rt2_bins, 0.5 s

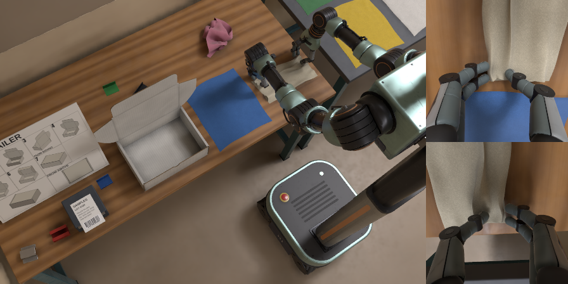R 538 -103 827, 0 23 -97, 100 -1 0, 25, tips 0 -22 146, 12 21 146, -12 21 146. L 538 107 827, 0 -22 -98, -100 0 0, 25, tips 0 21 146, 12 -20 147, -12 -20 147. Base. Camera -96 860 2476, 28 -25 -93, -54 -84 6

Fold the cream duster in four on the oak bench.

0 131 128 128 128 128 128 205 128 128 128 128 128 128 128 127 128 132 128 127 128 128 128 206 128 128 128 128 128 128 128 128 128 128 128 128
